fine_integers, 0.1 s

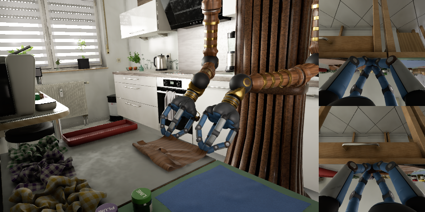R 549 -176 784, 69 -12 -71, 61 61 50, 15, tips 0 -17 179, 17 0 179, 0 18 179, -18 0 179. L 585 27 784, 70 -12 -71, -37 78 -50, 4, tips 0 13 176, 11 1 175, -1 -11 175, -12 -1 175. Base. Camera 1197 411 1100, -70 -68 -22, -69 72 -5
54920,-17644,78384,10946,21124,2962,1534,0,-1708,17871,1747,-23,17883,-14,1786,17901,-1753,22,17896,58450,2711,78433,-7297,22876,-4538,422,0,1273,17582,1130,149,17536,-145,-1110,17542,-1200,-58,17505,0,0,0

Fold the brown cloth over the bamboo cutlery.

54916,-17645,78383,10946,21125,2960,982,0,-1370,17878,1391,-32,17882,-16,1378,17903,-1442,21,17867,58449,2711,78433,-7297,22877,-4538,0,0,881,17419,438,47,17202,1,-474,17207,-665,38,17187,-20,-5,-2
